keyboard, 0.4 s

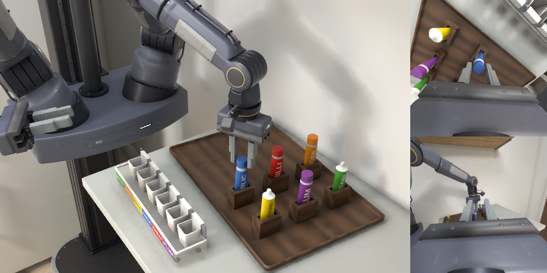R -271 465 778, 98 -15 15, 15 0 -99, 26. L 76 647 883, 0 100 1, -85 0 52, 32. Base. Camera 782, -1 55 83, 100 2 0

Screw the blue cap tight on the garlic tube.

L> q50
